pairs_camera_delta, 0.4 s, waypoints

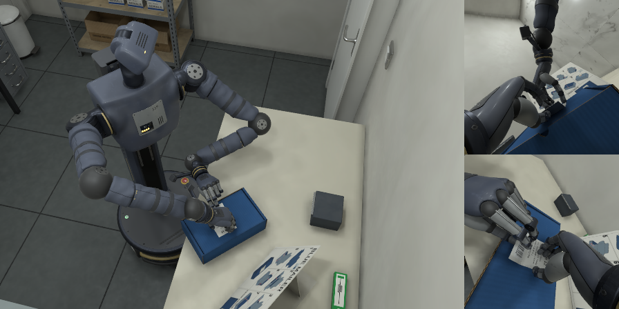R -48 258 1468, -8 61 79, 93 -24 28, 29, tips 15 24 124, 21 67 125, 4 70 126, -12 70 122, -27 71 109. L -67 196 1489, 42 90 -8, -18 17 97, 24, tips 15 -27 125, 23 -66 125, 7 -65 125, -10 -40 66, -21 -39 59. Base. Camera 1437, 1 -59 -81

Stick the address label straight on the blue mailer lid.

R: position x=-3 y=+10 z=+12 rotation rx=-0.1 ry=-1.4 rz=+1.0 grip=+10 thumb thumb_x=+0 thumb_y=+0 thumb_z=+0 index index_x=+1 index_y=+20 index_z=+2 middle middle_x=+0 middle_y=+0 middle_z=+1 ring ring_x=+0 ring_y=+0 ring_z=+0 little little_x=+0 little_y=+0 little_z=+0 | L: position x=+4 y=+5 z=+0 rotation rx=+0.1 ry=+0.2 rz=-0.2 grip=-1 thumb thumb_x=+0 thumb_y=+0 thumb_z=+0 index index_x=+0 index_y=+0 index_z=+0 middle middle_x=+0 middle_y=+1 middle_z=+0 ring ring_x=+0 ring_y=+0 ring_z=-1 little little_x=+0 little_y=+1 little_z=+1 | base forward=+0 left=+0 turn_left=+0.0
